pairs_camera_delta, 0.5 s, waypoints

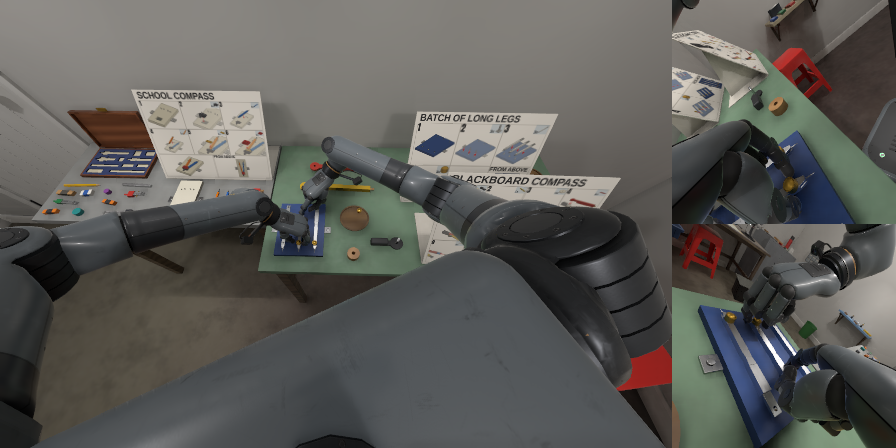R -75 -64 804, -13 54 83, -84 39 -38, 0, tips 35 77 94, 30 110 120, 6 40 65, -13 38 59. L -122 54 726, -1 48 88, -100 -1 0, 10, tips 16 -28 124, 25 -65 125, 6 -44 72, -13 -40 65. Base. Head -24 61. Camera 696, 0 -48 -88

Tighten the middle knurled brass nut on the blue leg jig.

R: position x=+1 y=+1 z=+3 rotation rx=-0.1 ry=+0.5 rz=-0.3 thumb thumb_x=+0 thumb_y=+0 thumb_z=+0 index index_x=+1 index_y=-4 index_z=+1 middle middle_x=+0 middle_y=-1 middle_z=+0 ring ring_x=+0 ring_y=+0 ring_z=+0 | L: position x=-2 y=-1 z=+0 rotation rx=-0.1 ry=-12.5 rz=-23.4 grip=+1 thumb thumb_x=+0 thumb_y=+0 thumb_z=+0 index index_x=+0 index_y=+0 index_z=+0 middle middle_x=+0 middle_y=+0 middle_z=+2 ring ring_x=+0 ring_y=+0 ring_z=+2 | base forward=+0 left=+0 turn_left=+0.0
